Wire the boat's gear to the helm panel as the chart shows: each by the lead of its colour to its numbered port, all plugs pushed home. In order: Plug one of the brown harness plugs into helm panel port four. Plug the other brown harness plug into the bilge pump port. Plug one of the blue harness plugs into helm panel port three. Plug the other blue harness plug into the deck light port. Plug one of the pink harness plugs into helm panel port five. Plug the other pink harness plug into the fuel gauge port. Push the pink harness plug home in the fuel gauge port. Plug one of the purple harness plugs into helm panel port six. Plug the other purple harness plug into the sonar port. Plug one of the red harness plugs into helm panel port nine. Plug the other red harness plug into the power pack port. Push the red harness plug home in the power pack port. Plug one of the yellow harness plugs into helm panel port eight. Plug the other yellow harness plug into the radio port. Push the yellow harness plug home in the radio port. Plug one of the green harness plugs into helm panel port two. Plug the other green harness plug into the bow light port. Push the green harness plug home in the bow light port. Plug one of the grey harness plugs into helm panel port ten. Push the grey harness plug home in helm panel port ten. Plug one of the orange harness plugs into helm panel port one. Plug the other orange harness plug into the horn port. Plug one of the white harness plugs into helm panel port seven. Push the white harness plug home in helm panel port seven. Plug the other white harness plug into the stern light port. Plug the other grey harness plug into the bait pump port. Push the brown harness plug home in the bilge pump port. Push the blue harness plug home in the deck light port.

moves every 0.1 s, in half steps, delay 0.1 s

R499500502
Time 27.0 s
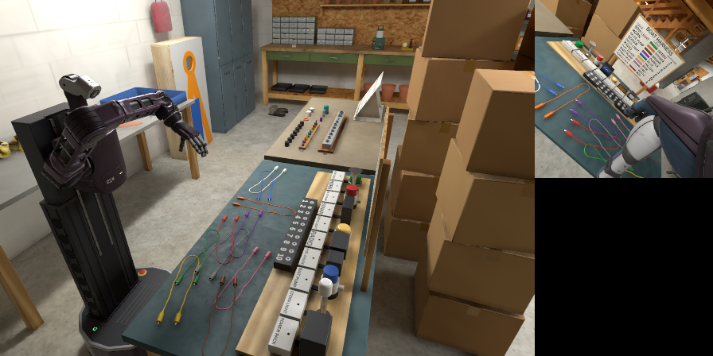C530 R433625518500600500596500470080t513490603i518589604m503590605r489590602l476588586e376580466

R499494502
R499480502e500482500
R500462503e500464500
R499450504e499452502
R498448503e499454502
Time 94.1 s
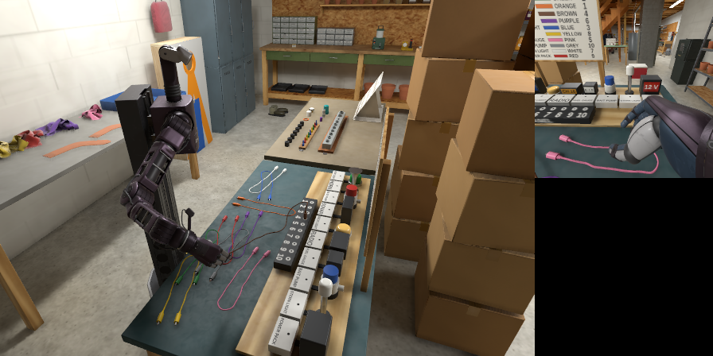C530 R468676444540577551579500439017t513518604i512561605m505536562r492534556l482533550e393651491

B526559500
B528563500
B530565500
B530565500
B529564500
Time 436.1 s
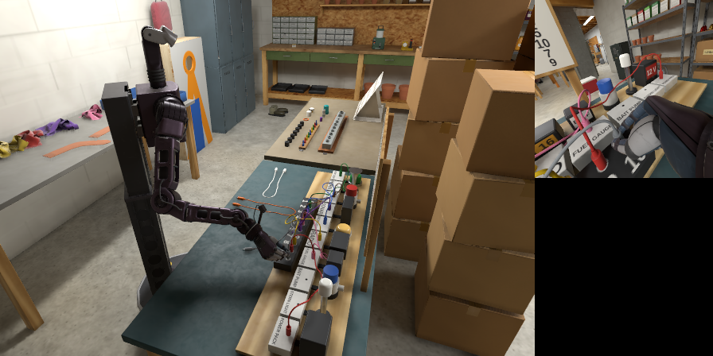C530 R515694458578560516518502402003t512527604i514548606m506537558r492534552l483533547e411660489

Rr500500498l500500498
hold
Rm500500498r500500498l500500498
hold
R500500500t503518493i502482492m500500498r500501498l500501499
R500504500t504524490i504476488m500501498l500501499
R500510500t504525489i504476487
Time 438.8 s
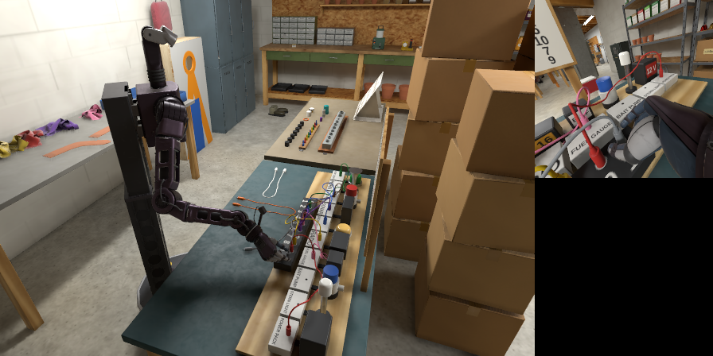C530 R515695458578560516518502402016t513519604i513560605m506536560r492534551l482533546e411660490

R471474496e468484482
R456462493r500500502l500500501e453476476
R450452491r500500502l500500501e447470474
R457438499e451468475
R467424506e458464473
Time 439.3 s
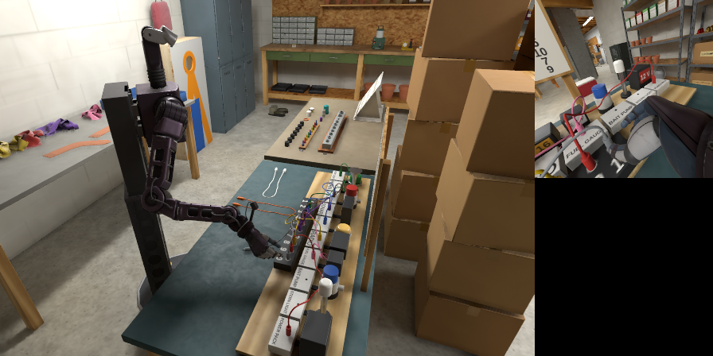C530 R506686456578561516518502402018t513518604i512561605m505537562r492533554l482534549e400654485

R471412509r500500501l501499501e465460470
R469402510e464454467
R467396511e466452468
R467396511e471452472
R469402512e475460480
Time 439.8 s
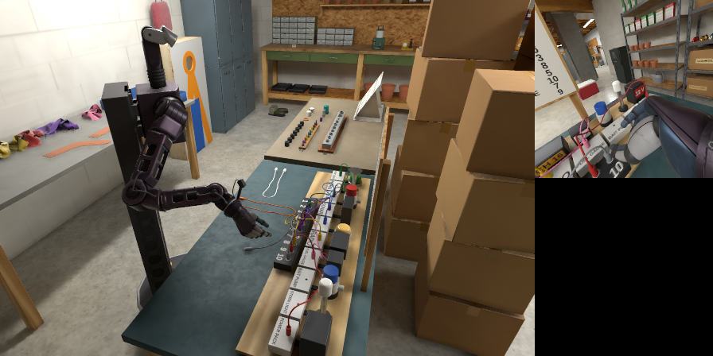C530 R498663458578561516518502402018t513518604i512561605m505537562r492533555l482533550e391643478

R473414510e483480493
R484448508e494498501
R497480505e499502502
hold
R502500501
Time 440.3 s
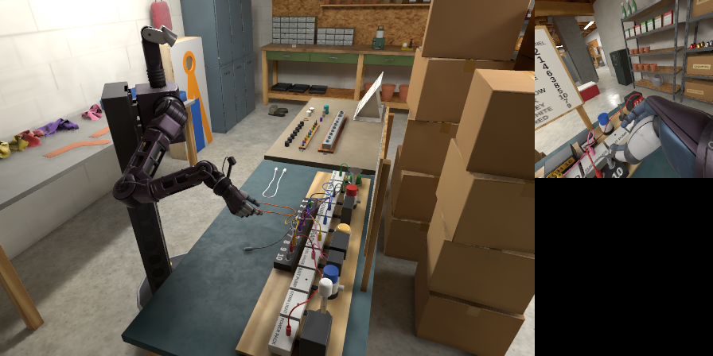C530 R493649460578561516518502402018t513518604i512561605m505537562r492533555l482533550e389641477

hold
hold
R504502505
R510510517502494504500
R523524543504482508500e520512500
R537542576507468515500e535522503
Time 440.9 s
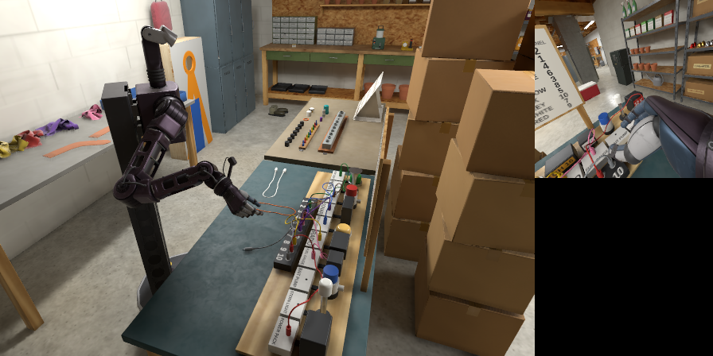C530 R494650462577562518521503402018t513518604i512561605m505537562r492533555l482533550e390642477

R549554611509454519500e551528504
R554558644510438524500e566526503
R551554674508422523500e578526504
R541544694505408521500e589524507
R524532708503396517500e597518508
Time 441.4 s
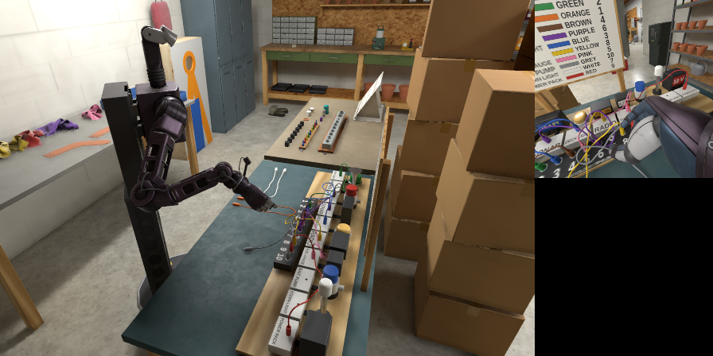C530 R505664497545570555565517426018t513518604i512561605m505537562r492533555l482533550e408649478

R501518709500388510500e603508507
R479504701499380502500e605498508
R458492679498378496500e603488510
R444484651500380490500e601478510
R435482618502386487500e593470507
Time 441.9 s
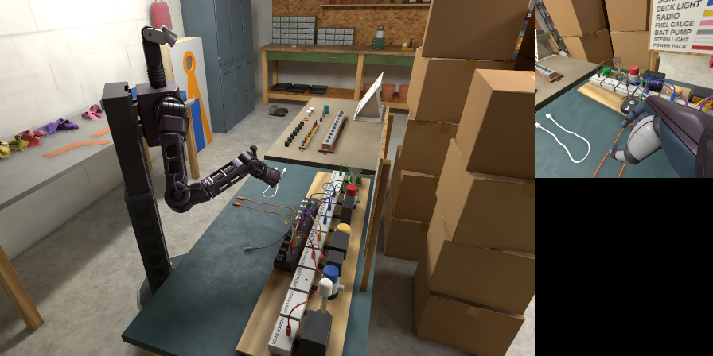C530 R500667546476573564597520513018t513518604i512561605m505537562r492533555l482533550e434648481

R433480587505396486500e581464506
R437478561508406486500e570460505
R445480539509418487500e559458503
R455482522511434491500e546462501
R463484511510446493500e536466498
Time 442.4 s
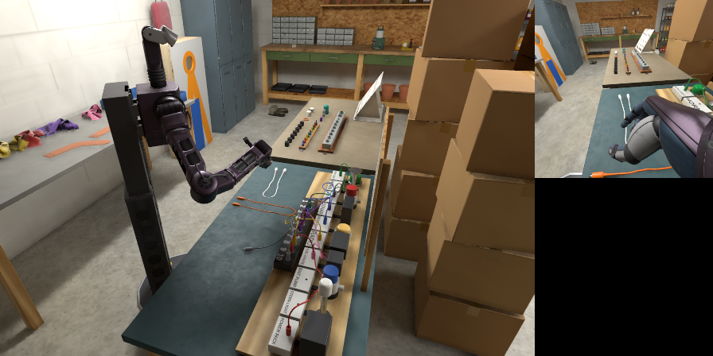C530 R484662563444576532557508582018t513518604i512561605m505537562r492533555l482533550e451639482

R472486505509460494500e526472499
R480490503508472496500e517480497
R489494502506484499500e508488499
R494496501
hold
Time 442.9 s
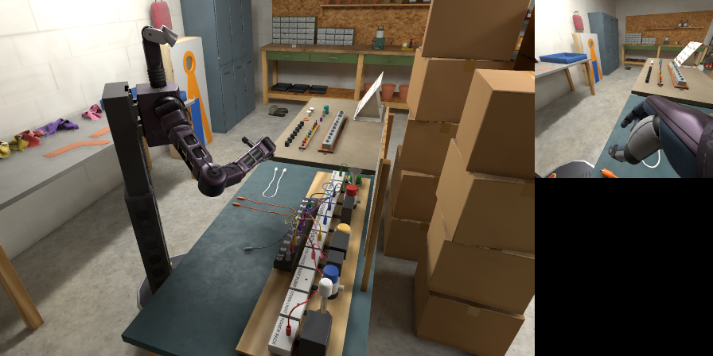C530 R478660563439577521533500594018t513518604i512561605m505537562r492533555l482533550e455634482

hold
R499500502
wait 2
R498526503e499496494
R496556502e495502497
R496580502
